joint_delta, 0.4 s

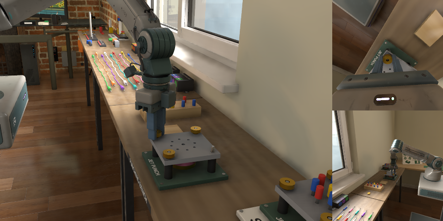R joints -31 65 -66 112 73 60 156, 510 -137 79, 0 -1 -100, 74 67 0, 25. Torso joints 527. Base. Camera 327 -883 428, 25 90 -35, 96 -26 2

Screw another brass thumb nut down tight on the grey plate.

R503495508501496498420510 B500500500
